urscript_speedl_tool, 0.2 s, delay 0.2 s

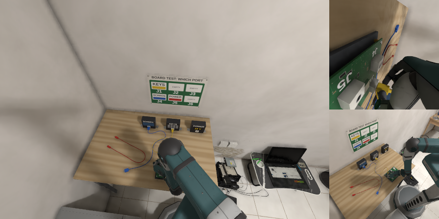R -24 950 322, 12 50 86, -99 2 13, 7, tips 15 31 107, 18 61 109, 7 45 63. Base. Head 38 51. Camera 993, 0 77 64, 100 0 0

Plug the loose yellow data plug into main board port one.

speedl(in_tool([0.000, 0.000, 0.000, 0.00, 0.00, 0.00]), a=5)
rq_move(219)
set_thumb([0.006, 0.014, 0.001])
set_index([0.000, -0.006, 0.000])
set_middle([0.000, 0.003, 0.011])
set_base([0.000, 0.000, 0.00])
set_head([0.00, 0.00])
